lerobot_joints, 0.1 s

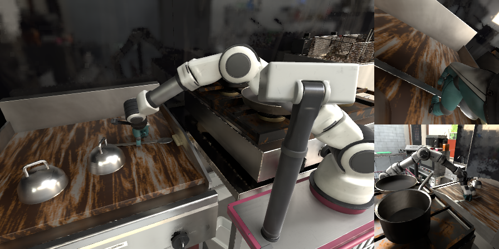R joints -52 52 5 71 -50 54 102, 788 456 3, 1 3 -100, 96 -29 0, 19, tips 16 23 107, 17 70 108, 6 44 74, -10 40 66. Camera -6 533 497, 83 -32 -46, -36 -93 -1
{"j1.pos": -51.9, "j2.pos": 52.2, "j3.pos": 5.2, "j4.pos": 71.1, "j5.pos": -50.3, "j6.pos": 53.9, "j7.pos": 102.2, "grip.pos": 19, "thumb_x.pos": 16.5, "thumb_y.pos": 23.2, "thumb_z.pos": 106.6, "index_x.pos": 16.9, "index_y.pos": 70.1, "index_z.pos": 107.5, "middle_x.pos": 6.3, "middle_y.pos": 43.7, "middle_z.pos": 74.0, "ring_x.pos": -10.2, "ring_y.pos": 39.9, "ring_z.pos": 65.8}

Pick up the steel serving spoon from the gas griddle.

{"j1.pos": -52.0, "j2.pos": 52.5, "j3.pos": 5.0, "j4.pos": 71.2, "j5.pos": -50.4, "j6.pos": 53.6, "j7.pos": 102.5, "grip.pos": 19, "thumb_x.pos": 16.3, "thumb_y.pos": 23.3, "thumb_z.pos": 106.2, "index_x.pos": 16.8, "index_y.pos": 70.0, "index_z.pos": 107.5, "middle_x.pos": 6.3, "middle_y.pos": 43.7, "middle_z.pos": 74.2, "ring_x.pos": -10.2, "ring_y.pos": 39.9, "ring_z.pos": 65.9}
